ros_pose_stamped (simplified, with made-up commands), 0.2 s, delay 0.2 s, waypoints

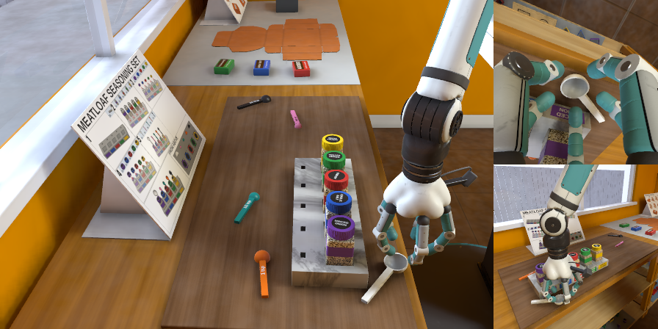R 373 431 67, 1 0 -100, 53 85 0, 52, tips 0 -34 146, 32 -10 146, 20 27 146, -20 27 146, -32 -11 146. Base. Camera 571 1114 660, 10 -84 -53, -99 -9 -4
pose: {position: {x: 0.3727, y: 0.4311, z: 0.0669}, orientation: {x: 0.278, y: 0.961, z: 0.001, w: 0.003}}
gripper: {position: 0.0519}
thumb: {thumb_x: 0.0000, thumb_y: -0.0339, thumb_z: 0.1464}
index: {index_x: 0.0319, index_y: -0.0103, index_z: 0.1462}
middle: {middle_x: 0.0200, middle_y: 0.0274, middle_z: 0.1464}
ring: {ring_x: -0.0201, ring_y: 0.0274, ring_z: 0.1464}
little: {little_x: -0.0324, little_y: -0.0107, little_z: 0.1465}
base: {forward: 0.0000, left: 0.0000, turn_left: 0.000}

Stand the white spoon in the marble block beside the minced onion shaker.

pose: {position: {x: 0.3929, y: 0.4389, z: 0.0698}, orientation: {x: 0.278, y: 0.961, z: 0.001, w: 0.003}}
gripper: {position: 0.0520}
thumb: {thumb_x: 0.0000, thumb_y: -0.0334, thumb_z: 0.1463}
index: {index_x: 0.0318, index_y: -0.0106, index_z: 0.1462}
middle: {middle_x: 0.0202, middle_y: 0.0274, middle_z: 0.1463}
ring: {ring_x: -0.0202, ring_y: 0.0274, ring_z: 0.1463}
little: {little_x: -0.0325, little_y: -0.0106, little_z: 0.1464}
base: {forward: 0.0001, left: 0.0002, turn_left: 0.000}
